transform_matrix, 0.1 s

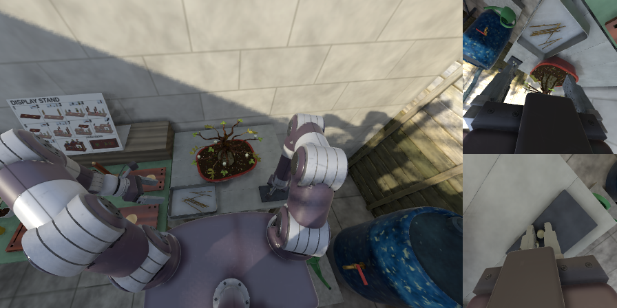R 330 -304 28, 20 -17 -96, -63 -78 0, 19. L 311 254 226, 8 -64 -77, 89 39 -23, 94. Base. Camera 12 -10 889, 55 -8 -83, -15 -99 0
right matrix: 0.753 -0.626 0.204 0.330 -0.603 -0.780 -0.169 -0.304 0.265 0.004 -0.964 0.028; gripper: 0.019
left matrix: -0.444 0.892 0.083 0.311 0.666 0.390 -0.636 0.254 -0.600 -0.227 -0.767 0.226; gripper: 0.094
base: 0.000 0.000 0.000

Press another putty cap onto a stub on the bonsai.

right matrix: 0.751 -0.626 0.210 0.330 -0.602 -0.780 -0.170 -0.303 0.270 0.001 -0.963 0.028; gripper: 0.000
